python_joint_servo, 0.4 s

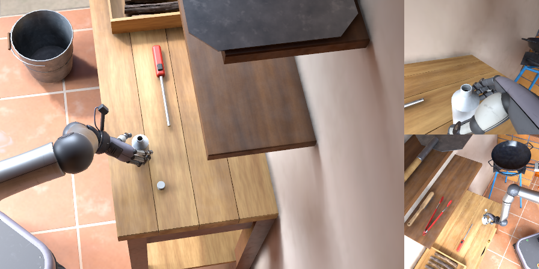R joints 111 38 21 108 41 72 27, 518 -320 64, 68 -10 -72, -14 -99 0, 68, tips 12 -1 105, 18 80 105, 3 80 106, -11 80 102. Torso joints 800. Camera -60 -825 1789, 37 20 -91, 58 -81 6
arm.servo_j([1.939, 0.656, 0.359, 1.878, 0.710, 1.249, 0.463])
arm.gripper.move(0.068)
arm.move_thumb(0.012, -0.001, 0.105)
arm.move_index(0.018, 0.080, 0.105)
arm.move_middle(0.003, 0.080, 0.106)
arm.move_ring(-0.011, 0.080, 0.102)
torso.move(0.800)

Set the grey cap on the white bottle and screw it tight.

arm.servo_j([2.211, 0.774, 0.218, 2.130, 0.649, 1.274, 0.331])
arm.gripper.move(0.076)
arm.move_thumb(0.012, -0.005, 0.104)
arm.move_index(0.018, 0.084, 0.105)
arm.move_middle(0.003, 0.084, 0.106)
arm.move_ring(-0.011, 0.085, 0.102)
